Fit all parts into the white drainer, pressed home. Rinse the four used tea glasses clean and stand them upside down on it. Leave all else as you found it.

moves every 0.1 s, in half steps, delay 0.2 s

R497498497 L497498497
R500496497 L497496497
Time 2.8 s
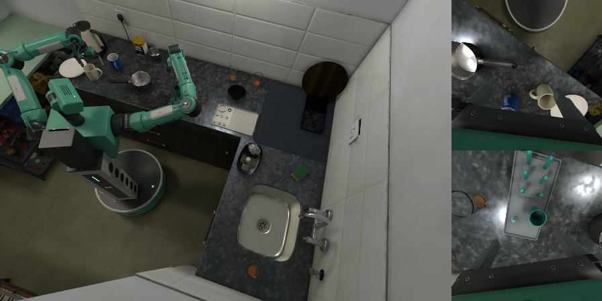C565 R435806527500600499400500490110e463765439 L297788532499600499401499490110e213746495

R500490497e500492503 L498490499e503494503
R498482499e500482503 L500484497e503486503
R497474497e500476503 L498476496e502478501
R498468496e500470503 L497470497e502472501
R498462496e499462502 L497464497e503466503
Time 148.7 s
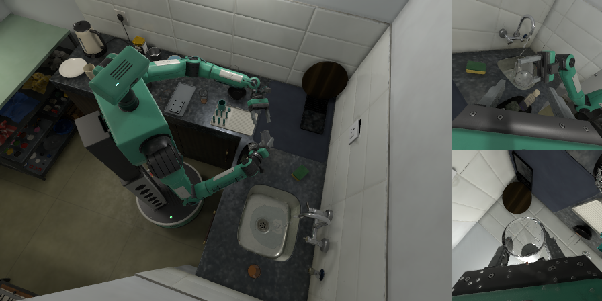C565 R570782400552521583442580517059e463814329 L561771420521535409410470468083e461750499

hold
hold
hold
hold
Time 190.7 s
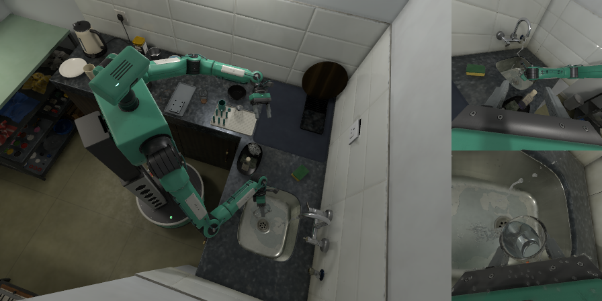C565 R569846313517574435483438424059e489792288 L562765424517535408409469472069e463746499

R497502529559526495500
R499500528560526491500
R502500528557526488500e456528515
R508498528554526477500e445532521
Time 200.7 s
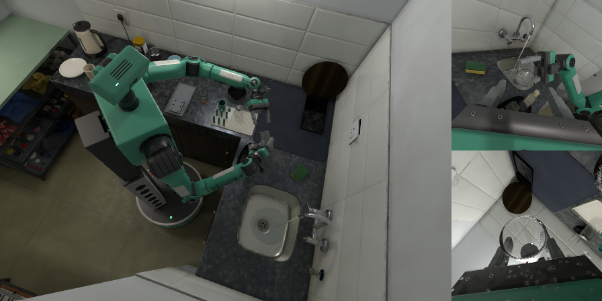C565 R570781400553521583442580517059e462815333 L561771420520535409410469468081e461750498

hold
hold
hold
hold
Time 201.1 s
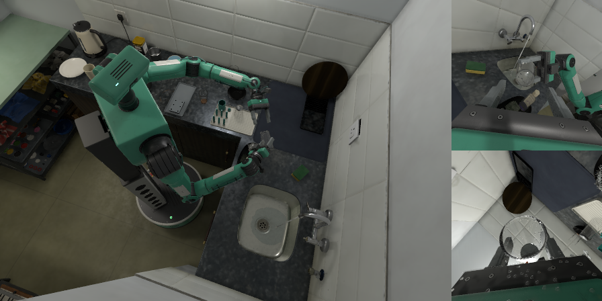C565 R570781400553521583442580517059e462815333 L561771420520535409410469468081e461750498

hold
hold
hold
hold
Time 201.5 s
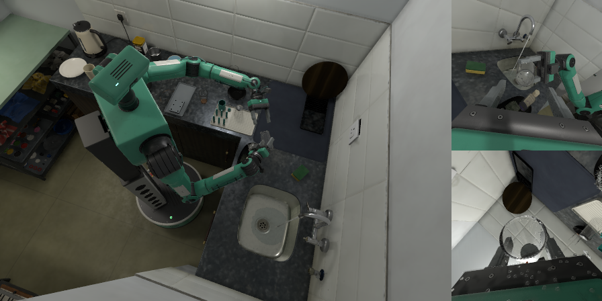C565 R570781400553521583442580517059e462815333 L561771420520535409410469468081e461750498

hold
hold
hold
hold
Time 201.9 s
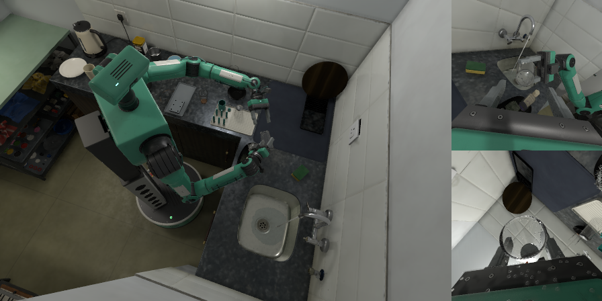C565 R570781400553521583442580517059e462815333 L561771420520535409410469468081e461750498

hold
hold
L507506477
L516516451
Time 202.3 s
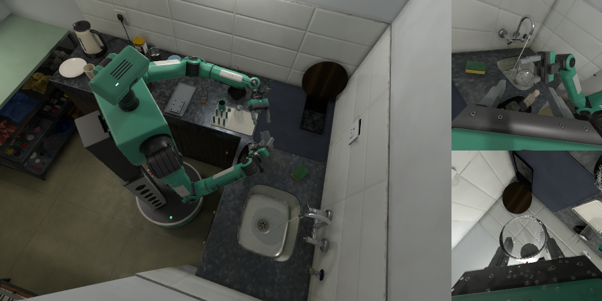C565 R570781400553521583442580517059e462815333 L561771420520535409410469468081e461750498

L519522435
L515522434
L510520443
L506514456
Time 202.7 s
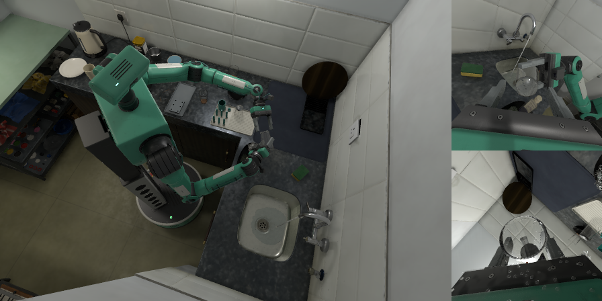C565 R570781400553521582442580517059e462815333 L565775409520535409410469468081e465752491

L501508477
L498502493
hold
L496496502498500499460
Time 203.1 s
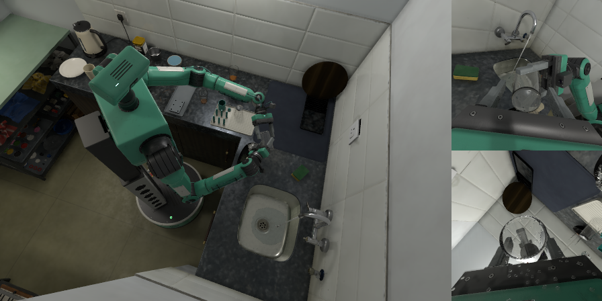C565 R570781400553521583442580517059e462815333 L567779401520535409410469468081e469753483

L496496502501500498460
L497498500501500498460
L496496499500500500460
L497498500500498500490
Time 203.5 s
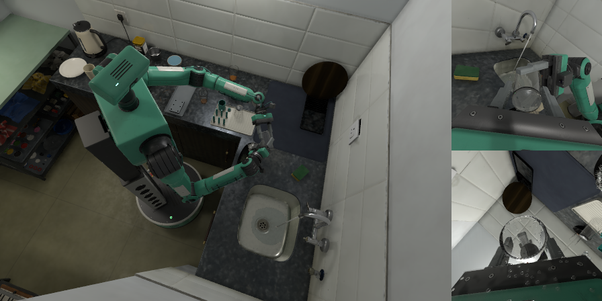C565 R570781400553521582442580517059e462815333 L567779401520535409410470468052e468753483

L497498500500498500490
L497498500500500500490
hold
hold
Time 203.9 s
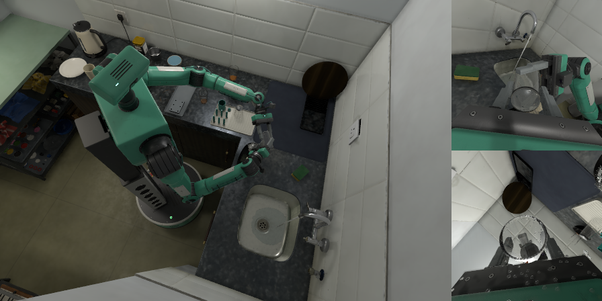C565 R570781400552521583442580517059e463814333 L567779401521535409410470468052e468753484

hold
hold
hold
hold
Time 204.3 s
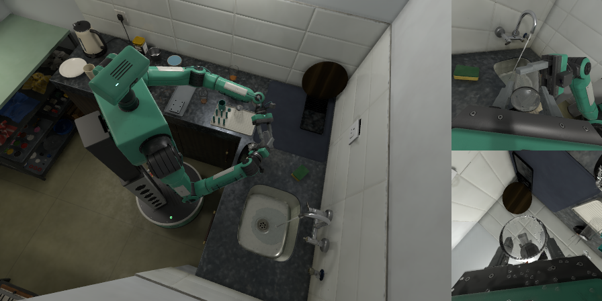C565 R570781400553521582442580517059e462815333 L567779401520535409410470468052e469753483

hold
R496496502501500498528
hold
hold
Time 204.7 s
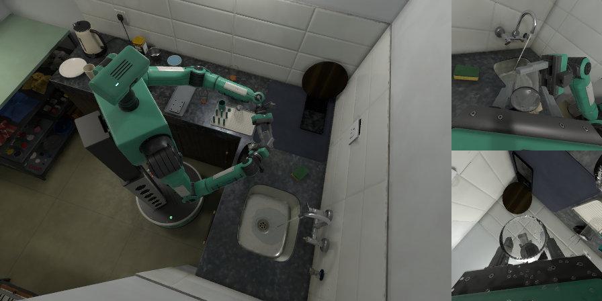C565 R570781400553521582442580517059e462815333 L567779401520535409410470468052e469753483

hold
L496496502
hold
R491496489 L494490510
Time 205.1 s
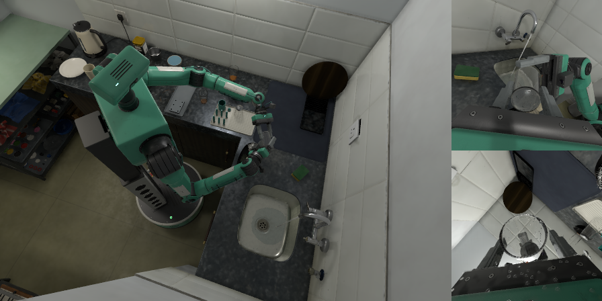C565 R570781400553520583443580517087e462815333 L567779401521536409410470468052e469753483

R475490468 L489476528
R464486443494500500500e481500460 L484468552503500500500
R464488422483500499500e487496441 L479470577511500502500
R476494417467502495500e506488426 L478488594526500506500
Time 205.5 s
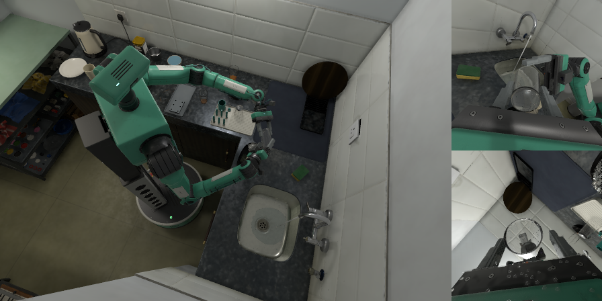C565 R567780395553521582442580517087e460815330 L566776405521536409410470468052e468752486

R500504426453504494500e535480425 L482518598542502509500
R517512433441504492500e557474427 L485538600553502511500
R523516436438504492500e564470431 L485544603556500511500
R525514434438506492500e562466434 L481542605558500513500
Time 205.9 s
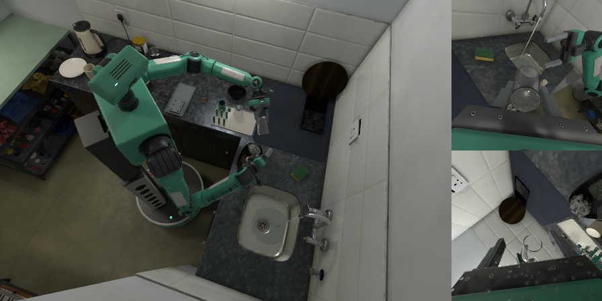C565 R564780378555541573445584495087e461812315 L562777425518558420412474461052e465742498

R522510434438506492500e559462440 L478540605558502513500
R519508432437504494513e558456442 L480538607558502513500
R520508430437504494500e554454443 L481540608556502511500
R522508432438504492500e550454448 L481540605556502511500
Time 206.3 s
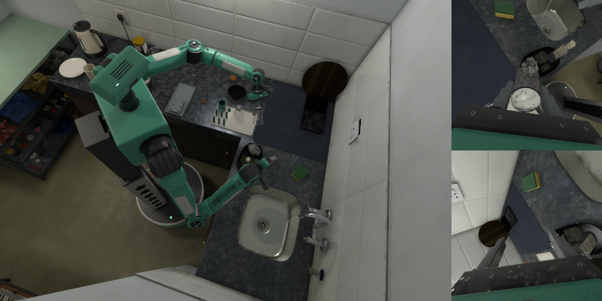C565 R570784363561566544450575458087e473805300 L559787448510587452413485452052e465728503

R523506433438506492500e547452451 L483542603556500511500
R522504432438506492500e545450454 L485544585545500509500
R519502432438504492500e539450457 L489548546525500505500
R519500432438504492500e537450460 L493544515511500502500
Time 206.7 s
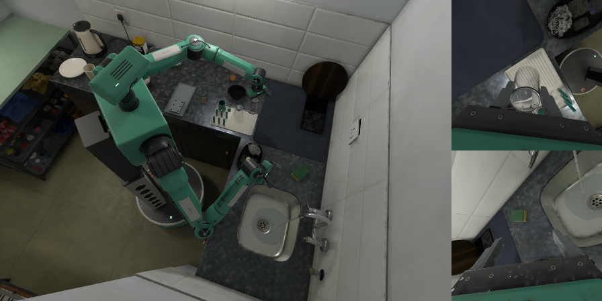C565 R576786348566575508451550429100e484795288 L556796471502600492414498449052e467719501

R520498433438506492500e534450466 L496522502
R519498437443504493500e529456472
R514498449453504494500
R507496467470502495500
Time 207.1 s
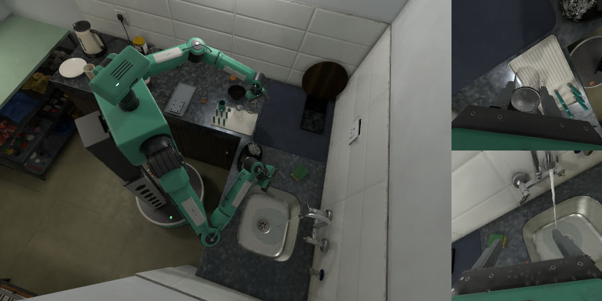C565 R581787333570566472451516414100e491784278 L555803475500600500414500449052e468721499

R503496484486502498500
hold
R496498502500500500500
hold
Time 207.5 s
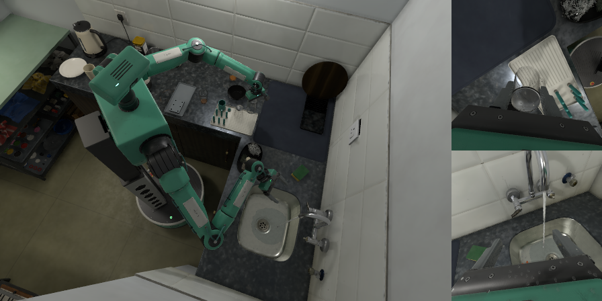C565 R583787326571557458449500414100e494778274 L555803475500600500414500449052e468721499

hold
hold
hold
hold
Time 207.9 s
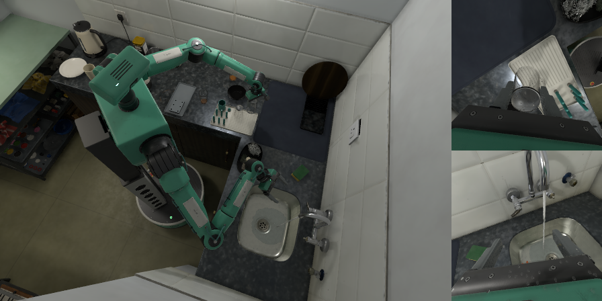C565 R583787327571557459449500414100e494778274 L555803475500600500414500449052e468721499

hold
hold
hold
L497514503
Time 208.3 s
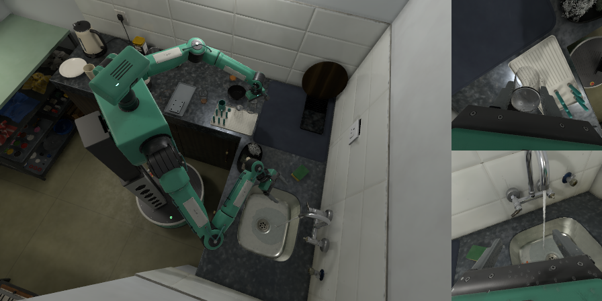C565 R583787327571557459449500414100e494778274 L555803475500600500414500449052e468721499

L496534505
L496552502
L497562500
L497566500
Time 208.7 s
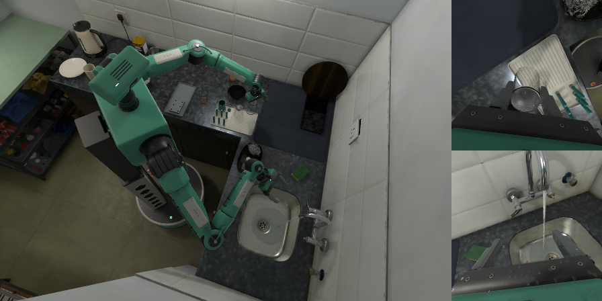C565 R583787327571558459449500414100e494778274 L555809476500600500414500449052e469724498

L497564500
L497552500
L496540499
L496520502
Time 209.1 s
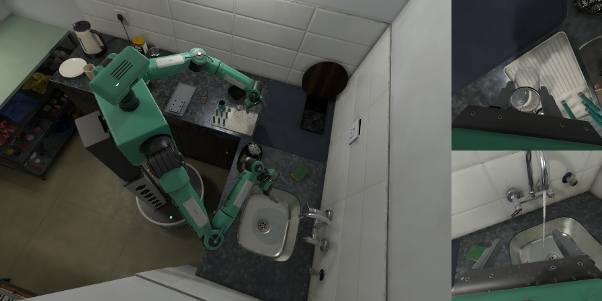C565 R583787327571558459449500414100e494778274 L555824476500600500414500449052e470733494

hold
hold
hold
hold
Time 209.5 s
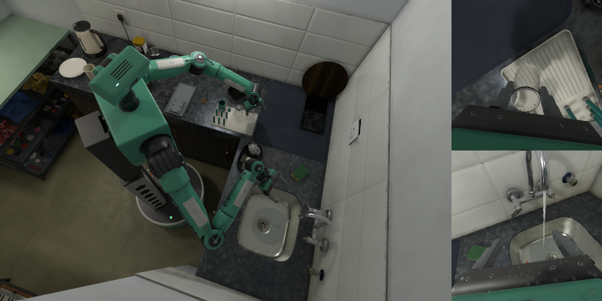C565 R583787327571558459449500414100e494778274 L555828476500600500414500449052e470737492

hold
hold
hold
hold
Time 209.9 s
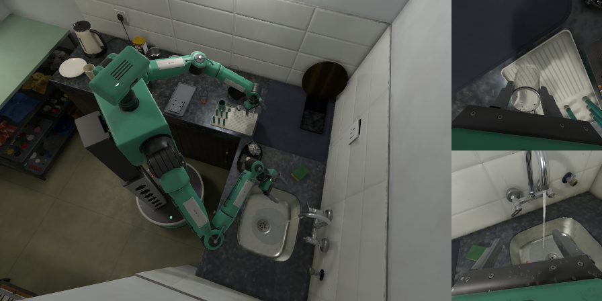C565 R583787327571558459449500414100e494778274 L555828476500600500414500449052e470737492

hold
L497496500
hold
L497498500
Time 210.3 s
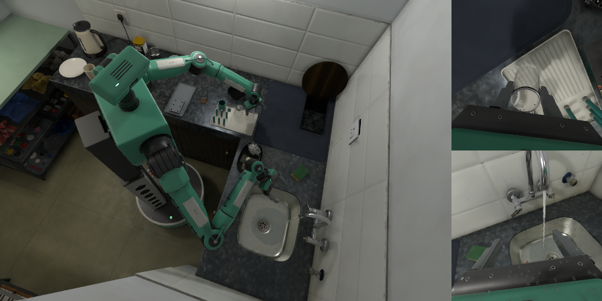C565 R583787327571558459449500414100e494778274 L555828476500600500414500449052e470737492

L496502502
L494506500
L497508500
L497508500
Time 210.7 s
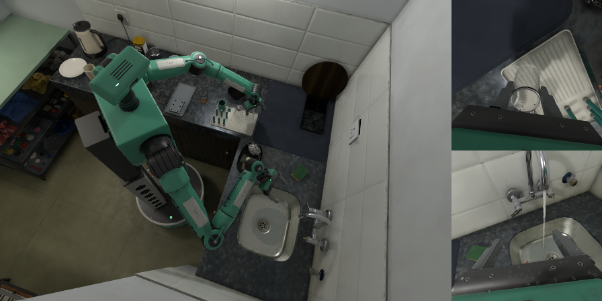C565 R583787327571558459449500414100e494778274 L555828476500600500414500449052e470737492

L496508499
L497496500
hold
L497498500
